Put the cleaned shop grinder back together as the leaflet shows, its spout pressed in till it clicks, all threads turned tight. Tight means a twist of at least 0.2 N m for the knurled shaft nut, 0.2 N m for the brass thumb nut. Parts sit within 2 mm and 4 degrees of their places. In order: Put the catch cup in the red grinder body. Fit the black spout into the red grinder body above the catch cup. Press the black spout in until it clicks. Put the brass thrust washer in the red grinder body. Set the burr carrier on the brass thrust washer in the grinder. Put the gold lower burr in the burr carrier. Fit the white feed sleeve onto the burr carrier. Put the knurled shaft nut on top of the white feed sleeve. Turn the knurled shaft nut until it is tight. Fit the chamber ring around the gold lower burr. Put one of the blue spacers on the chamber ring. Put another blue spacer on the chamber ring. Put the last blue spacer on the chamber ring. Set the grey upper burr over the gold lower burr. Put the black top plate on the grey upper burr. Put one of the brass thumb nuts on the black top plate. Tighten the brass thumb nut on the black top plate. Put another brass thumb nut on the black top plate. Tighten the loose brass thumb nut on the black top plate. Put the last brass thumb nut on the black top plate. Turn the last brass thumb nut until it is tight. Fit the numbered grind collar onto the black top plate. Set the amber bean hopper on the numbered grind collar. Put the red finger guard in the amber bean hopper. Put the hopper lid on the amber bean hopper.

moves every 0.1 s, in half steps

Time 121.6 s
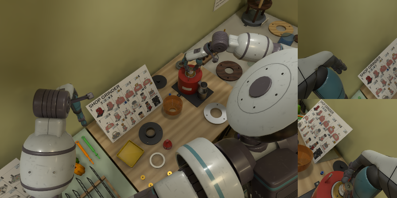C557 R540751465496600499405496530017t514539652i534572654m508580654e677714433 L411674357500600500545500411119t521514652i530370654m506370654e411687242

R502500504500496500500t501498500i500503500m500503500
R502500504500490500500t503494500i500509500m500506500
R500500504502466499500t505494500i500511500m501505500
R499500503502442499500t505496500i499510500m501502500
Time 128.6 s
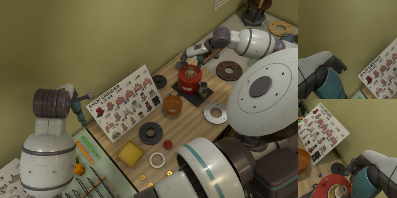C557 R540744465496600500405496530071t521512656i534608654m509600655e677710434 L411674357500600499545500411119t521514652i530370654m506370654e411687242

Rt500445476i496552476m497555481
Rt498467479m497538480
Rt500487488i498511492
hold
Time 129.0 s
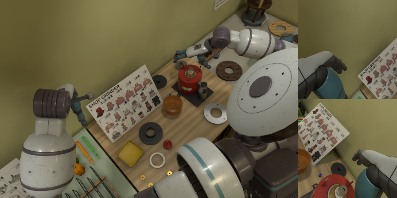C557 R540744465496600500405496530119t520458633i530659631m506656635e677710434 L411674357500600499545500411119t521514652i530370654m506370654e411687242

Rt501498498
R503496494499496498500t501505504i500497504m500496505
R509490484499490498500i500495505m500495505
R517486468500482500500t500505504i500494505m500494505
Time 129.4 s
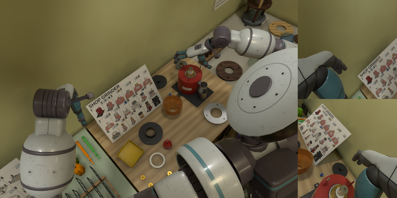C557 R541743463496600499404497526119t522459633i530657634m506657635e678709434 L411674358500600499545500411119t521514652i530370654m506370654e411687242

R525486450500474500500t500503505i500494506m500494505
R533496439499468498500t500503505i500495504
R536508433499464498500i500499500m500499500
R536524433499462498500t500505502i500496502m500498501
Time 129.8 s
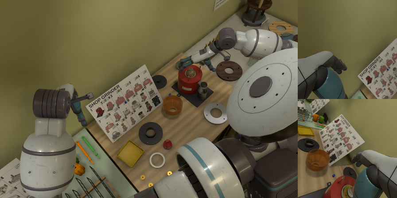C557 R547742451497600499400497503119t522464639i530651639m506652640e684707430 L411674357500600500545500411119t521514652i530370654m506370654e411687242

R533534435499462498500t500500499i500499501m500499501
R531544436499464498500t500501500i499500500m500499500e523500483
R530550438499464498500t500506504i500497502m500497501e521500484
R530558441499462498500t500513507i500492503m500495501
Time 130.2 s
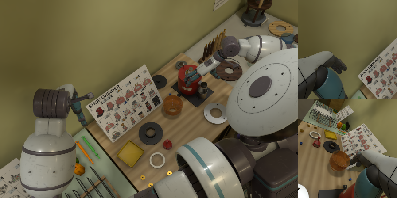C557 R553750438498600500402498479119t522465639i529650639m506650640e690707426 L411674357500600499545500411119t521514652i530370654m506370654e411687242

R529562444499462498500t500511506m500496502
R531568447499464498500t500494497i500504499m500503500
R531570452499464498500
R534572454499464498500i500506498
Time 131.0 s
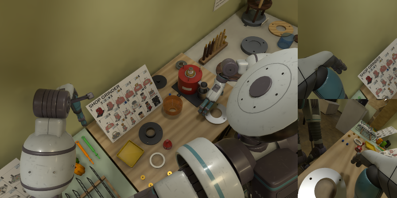C557 R569782416499600500431500428119t522465640i530650640m506651641e694715419 L411674357500600500545500411119t521514652i530370654m506370654e411687242

R527542479499480498500
R516524487500488500500e500498500
R507510496
hold
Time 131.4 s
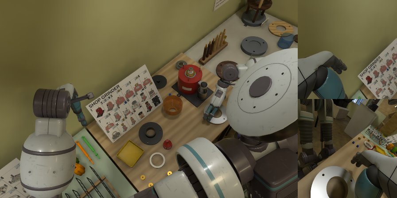C557 R573788413499600500438500421119t522465640i530650640m506651641e695716418 L411674357499600499545500411119t521514652i530370654m506370654e411687242

R500500500499500498500
hold
hold
R511510494
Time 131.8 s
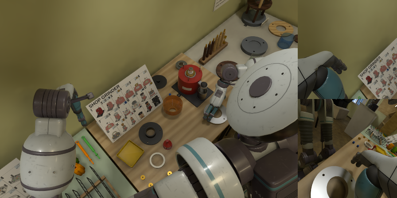C557 R573788413500600500438500421119t522465640i530650640m506651641e694716418 L411674357499600499545500411119t521514652i530370654m506370654e411687242

R518524488502500499500
R520536487
R515540490
R509536495
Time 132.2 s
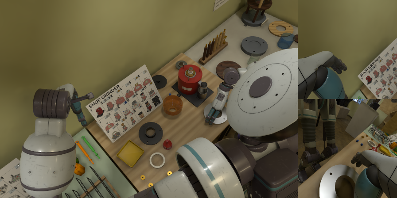C557 R577794411500600501438501421119t522465640i530650640m506651641e697716416 L411674357500600500545500411119t521514652i530370654m506370654e411687242

R502526499
R500514500
hold
hold
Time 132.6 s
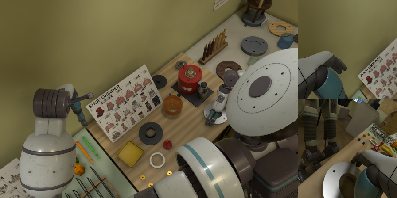C557 R577799410500600500438500421119t522465640i530650640m506651641e696718415 L411674357500600499545500411119t521514652i530370654m506370654e411687242

Rt500502501i500497502m500498502
Rt500506502i500494504m500494504
Rt500505502i500494504m500494504
Rt500503501i500495504m500494504
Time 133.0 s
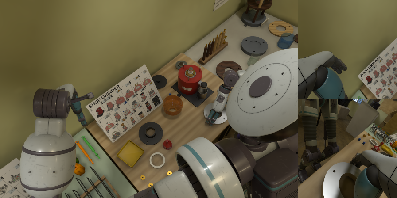C557 R577799411500600501438501421119t522470642i530645644m506645645e696717415 L411674357500600499545500411119t521514652i530370654m506370654e411687242

Rt500499500i500496503m500495503
Rt500499500i500496504m500496504
Rt500496498i500495503m500496503
Rt500494496i500494503m500501499
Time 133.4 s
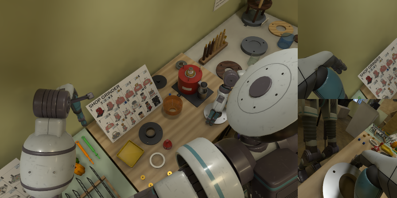C557 R577798410500600500438500421119t522468641i530640648m506642648e696717415 L411674357500600499545500411119t521514652i530370654m506370654e411687242

Rt500499499i500496501m500498500
Rt500511505i500491503m500495501
Rt500523511i500484505m500490503
Rt500529511i500478506m500488503
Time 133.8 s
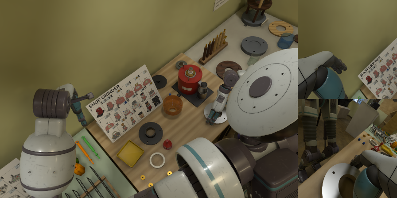C557 R577798410500600500438500421119t522474645i530636649m506639648e696717415 L411674357500600499545500411119t521514652i530370654m506370654e411687242

R500500500m500489502
R500484500t501528508i499476507m500486504
R498466501499502498500t501529507
R493440504500508500500m500488503
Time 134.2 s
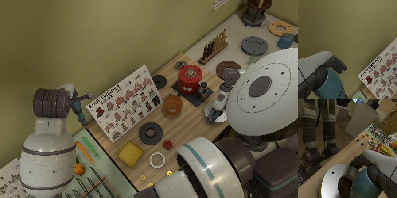C557 R577794411501600500437500422119t523474646i530635651m506636651e697716416 L411674358499600499545500411119t521514652i530370654m506370654e411687242

R486424503500514500500
R480408506500522500500
R478394510500526500500
R475390516500528500500t497528506i499474506e505460509
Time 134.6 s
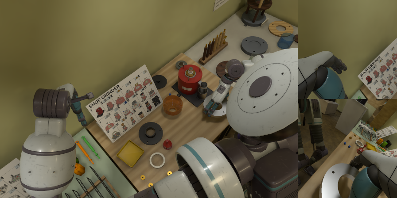C557 R573773413501600500425501434119t524475646i530636650m505637651e699710416 L411674357500600499545500411119t521514652i530370654m506370654e411687242

R469396519500528500500e500466513
R466402525500528500500e491478516
R461406532500530500500e486482521
R454414541501532502500
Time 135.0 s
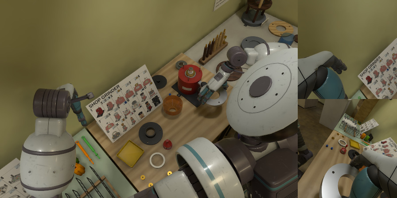C557 R565753419501600500412501452119t523475646i530636650m505637650e697704420 L411674357499600499545500411119t521514652i530370654m506370654e411687242

R448422551501532502500t496527506m501487502
R441436559500532500500
R436450566500534500500
R433468574501536502500
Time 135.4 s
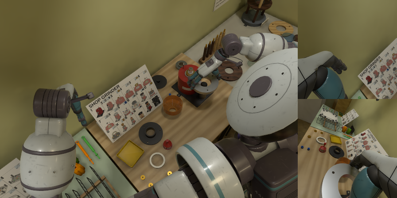C557 R552741432501600499403501476119t522475646i530636650m506637650e688706428 L411674358499600499545500411119t521514652i530370654m506370654e411687242

R433480579503536501500e445510537
R438492583503536501500e447508533
R445500588503536501500e451512527
R464510590503532501500e466512516
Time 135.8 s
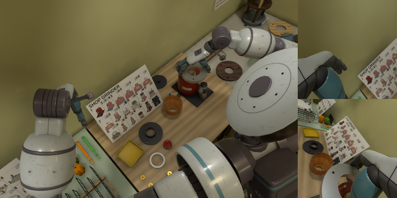C557 R541740449501600499400501500119t522476646i530636650m506638650e676708435 L411674358499600499545500411119t521514652i530370654m506370654e411687242

R482514585503528501500e484506509
R499514566503518501500
R509510545503508501500
R508504523
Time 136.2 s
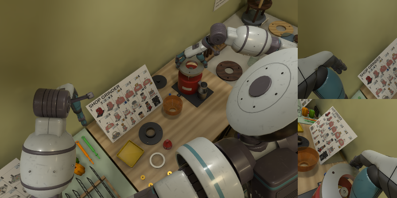C557 R539743464501600499401501515119t522476646i530636650m506638650e673709437 L411674358499600499545500411119t521514652i530370654m506370654e411687242

hold
hold
hold
R499504498502500504500
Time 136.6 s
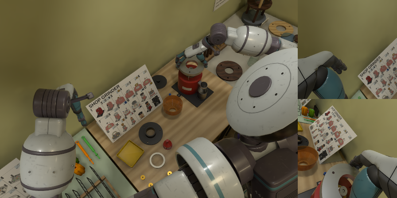C557 R539743464500600500401500515119t522476646i530636650m506638650e673710436 L411674358500600499545500411119t521514652i530370654m506370654e411687242

R497512499
R499514498502500504500
R500512500
R500510500
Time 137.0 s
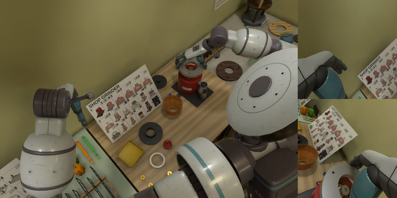C557 R539747465498600501401498515119t522476646i530636650m506638650e675711435 L411674358500600499545500411119t521514652i530370654m506370654e411687242

R500510500t498526506i498473506m501487502
R501514497
R501516497
R501518497
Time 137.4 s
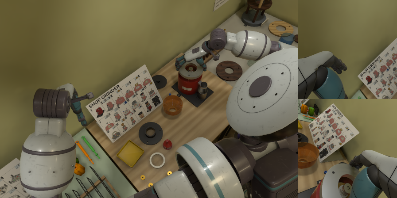C557 R539751464498600501401498515119t522475646i530636650m506638650e675713434 L411674358500600499545500411119t521514652i530370654m506370654e411687242

R500518500
R500516500
R499516498
R499518498
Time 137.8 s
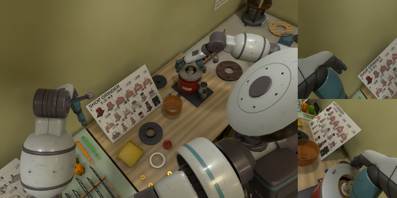C557 R539756464498600501401498515119t522475646i530636650m506638650e675715434 L411674358500600499545500411119t521514652i530370654m506370654e411687242

R499518498
R500514500
R502512499
R502506499
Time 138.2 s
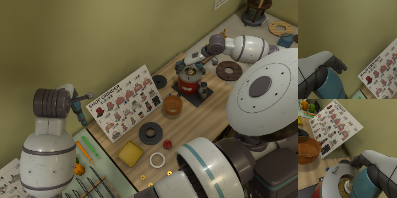C557 R539760464498600501401498515119t522475646i530636650m506638650e675716433 L411674358500600499545500411119t521514652i530370654m506370654e411687242

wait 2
R500502500t503521506i499479505m501490501
Rt498506502i500493502m500497500
Rt499500500i500501500m500501500
Rt499499499
Ri499500500m500500499
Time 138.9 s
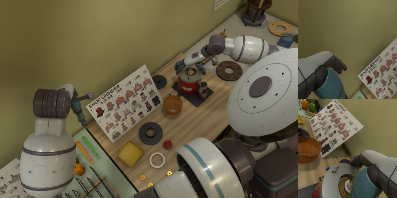C557 R539760464499600501401498515119t522474645i530639649m506640650e675716433 L411674357500600499545500411119t521514652i530370654m506370654e411687242

Rt498499499i500499500m500500499
Rt501497498i500502498m500503497
Rt506493495i500508493m500508494
Rt499494494i500510491m500508494
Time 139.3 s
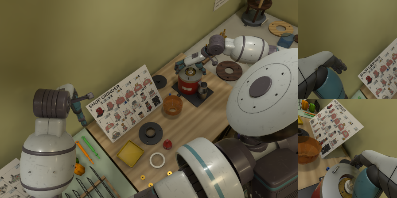C557 R539760464498600501401498515119t524470643i530641647m506643647e675717433 L411674357500600499545500411119t521514652i530370654m506370654e411687242

Rt497497497i500506495m500505496
R500496500t496500500i500502499m500501499
R500482500
R500468500e499482507
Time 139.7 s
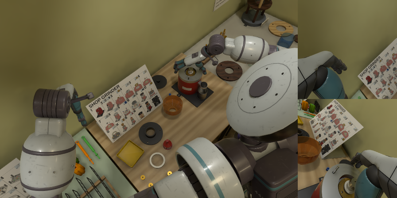C557 R539759464498600501401498515119t521469642i530647642m506647643e675716433 L411674357500600499545500411119t521514652i530370654m506370654e411687242

R500454500
R500446500
R500452500
R498462501
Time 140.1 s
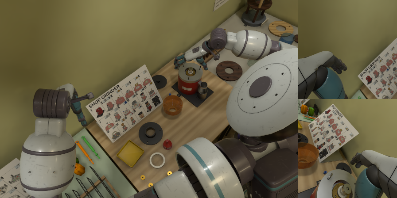C557 R539748464498600501401498515119t521469641i530647642m506647643e675712435 L411674357499600499545500411119t521514652i530370654m506370654e411687242

R500480500
hold
hold
hold
Ri499499501m500499501
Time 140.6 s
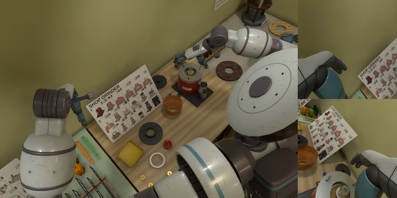C557 R539746464498600501401498515119t521469641i530647642m506647643e675711435 L411674357500600499545500411119t521514652i530370654m506370654e411687242

Rt500504503i497495504m500486503
Rt503509507i495489508m500436492
Rt502514509i494484509m502417467
Rt500514507i494487506m503432450
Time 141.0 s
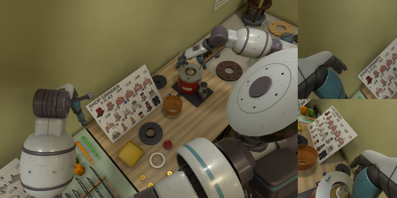C557 R539746464498600501401498515103t523479649i524634651m506572624e674711435 L411674357500600499545500411119t521514652i530370654m506370654e411687242

Rt501509504i497492503m503469459
Rt499505502
Rm500498493
hold
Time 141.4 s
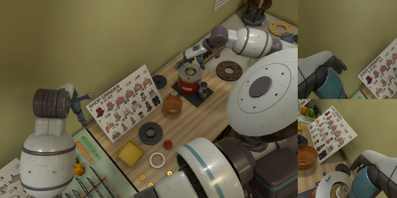C557 R539746464498600501401498515085t522486652i522629653m508555593e675711435 L411674357500600499545500411119t521514652i530370654m506370654e411687242

hold
R497498499500502500500i500498501
R489490497500506500500t499503501i499489502
R479480495499512498500t499507501i499486502
R471478493499516498500t500510501i500486501
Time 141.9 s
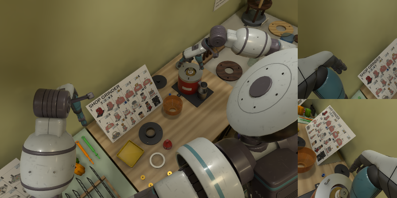C557 R537744464498600500402498520077t521489653i521619655m508555593e672711437 L411674357499600499545500411119t521514652i530370654m506370654e411687242

R465482489500518500500t500511501i500489500
R461490487500518500500t500510500i500489500
R462498484500518500500t500510500i500489500
R462506484500518500500t500511500i500489500e465508512
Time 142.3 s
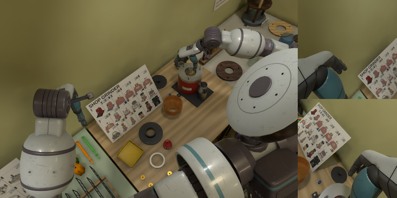C557 R529741461499600500406499533056t522503653i521604655m508555593e665713440 L411674357499600499545500411119t521514652i530370654m506370654e411687242

R461512482502518499500t500511500i501489500e464510513
R463516481503518501500t500511500i501489500
R465524480500520500500t500510500i501489500
R467526481500520500500t500510500i501489500
